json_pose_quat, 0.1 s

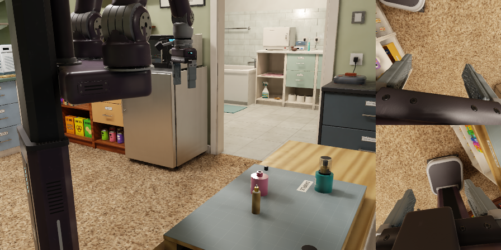R 348 33 1001, 0 0 -100, 0 -100 0, 94. L 309 363 978, 0 0 -100, 0 100 0, 94. Base. Camera -282 -1084 1189, 48 84 -26, 86 -50 -2
{"right": {"position": [0.348, 0.033, 1.001], "rotation": [0.001, 1.000, 0.000, -0.001], "gripper": 0.094}, "left": {"position": [0.309, 0.363, 0.978], "rotation": [0.001, 0.000, -1.000, 0.001], "gripper": 0.094}, "base": [0.000, 0.000, 0.000]}

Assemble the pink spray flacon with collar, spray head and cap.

{"right": {"position": [0.349, 0.033, 0.981]}, "left": {"position": [0.310, 0.364, 0.958]}}
